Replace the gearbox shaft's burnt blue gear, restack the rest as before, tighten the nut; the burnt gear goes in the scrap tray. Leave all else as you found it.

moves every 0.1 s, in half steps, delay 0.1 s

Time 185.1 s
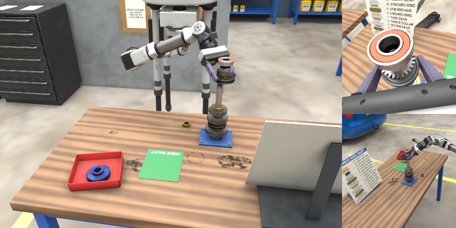C531 R550606494536558427410500456076e453612562

R486500500
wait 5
R500492504
hold
hold
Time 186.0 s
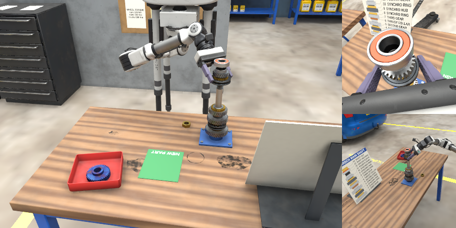C531 R547607494536558427410500456076e450614564

hold
R500504504
R500518504
R500532504
R498536502
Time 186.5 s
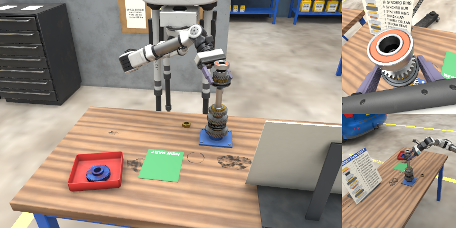C531 R548610494536558427410500456076e450615564

R498540504
R498540502
R502546504
R500542502
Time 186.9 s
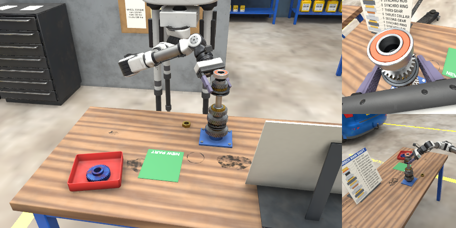C531 R547620494536558427410500456076e448621565

R500540504
R500540504
R500536504
R500530504
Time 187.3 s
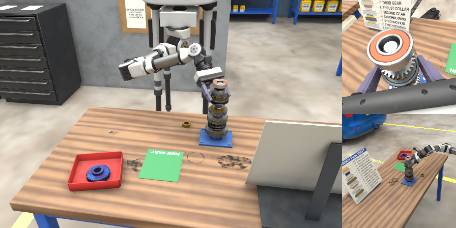C531 R547630494536558427410500456076e447627567

R500520504
R502512504
R502502504
hold
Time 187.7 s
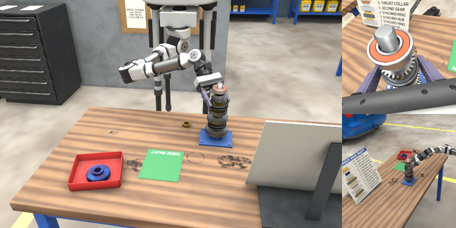C531 R547635494536557426410500457076e447631568

R500496504
hold
R502500502500500500521
hold
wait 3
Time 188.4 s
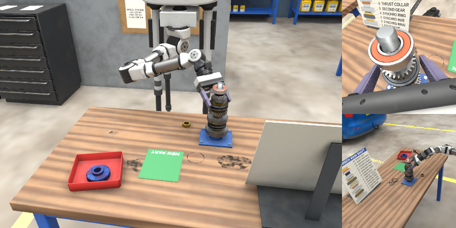C531 R548634494536557426410500456092e447631568

hold
R498502502
R494502510
R487500524
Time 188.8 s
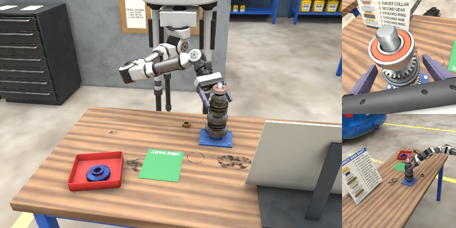C531 R548635494536557426410500456097e447631568

R475502543504502500500
R464506561508506502500
R452522565520516509500
R446540559532526513500
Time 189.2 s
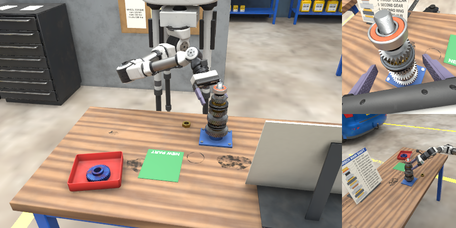C531 R543636502534559427409500458097e443632573

R445558545546534515500
R445570535554540515500
R445574529560542512500
R445576529560542508500e510472486
